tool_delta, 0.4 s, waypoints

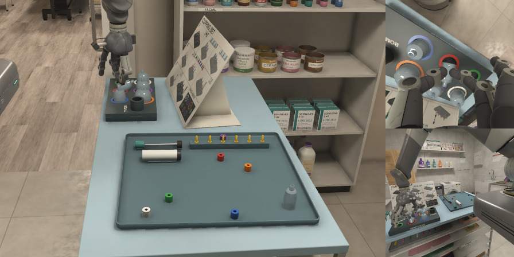R -245 624 1575, -1 100 2, -57 -2 82, 3, tips 0 -17 173, 30 94 176, 0 9 173, -30 94 176. Base. Camera 703, 1 46 89, 100 -3 0

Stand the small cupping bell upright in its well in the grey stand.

R498500501500497500514t500495502i500511495m500509504r500511494 B500500500
